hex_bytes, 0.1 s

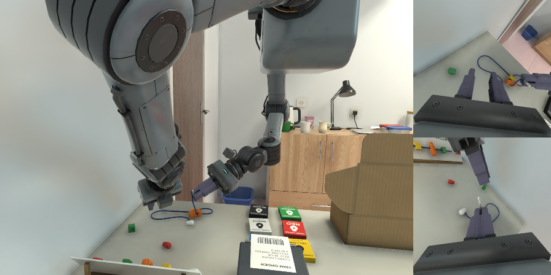R -31 309 762, -82 42 -39, -57 -55 60, 3. L -131 298 687, -21 68 71, 89 -17 43, 32. Base. Camera 380, 0 18 98, 100 0 0

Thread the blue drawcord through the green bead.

7FA8128038608547A9FF37EE74B83688E78188CA9C800800800
